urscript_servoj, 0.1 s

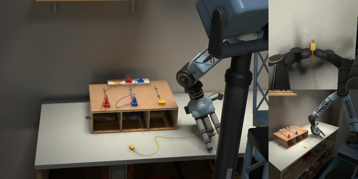R joints 24 28 37 120 138 -59 47, 567 -31 13, -14 -36 -92, -99 11 10, 7, tips 0 -17 158, 30 117 163, 0 13 160, -30 117 163. Torso joints 381. Base. Camera -853 616 985, 87 -19 -45, -21 -98 2
servoj([0.4111, 0.4892, 0.6474, 2.0894, 2.4059, -1.0345, 0.8143])
rq_move(244)
set_thumb([0.000, -0.017, 0.158])
set_index([0.030, 0.117, 0.163])
set_middle([0.000, 0.013, 0.160])
set_ring([-0.030, 0.117, 0.163])
set_torso([0.381])
set_base([0.000, 0.000, 0.0000])

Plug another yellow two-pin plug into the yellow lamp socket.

servoj([0.4186, 0.4737, 0.6555, 2.0845, 2.4211, -1.0476, 0.7979])
rq_move(255)
set_thumb([0.000, -0.014, 0.157])
set_index([0.030, 0.109, 0.168])
set_middle([0.000, 0.010, 0.158])
set_ring([-0.030, 0.112, 0.167])
set_base([0.000, 0.000, -0.0001])
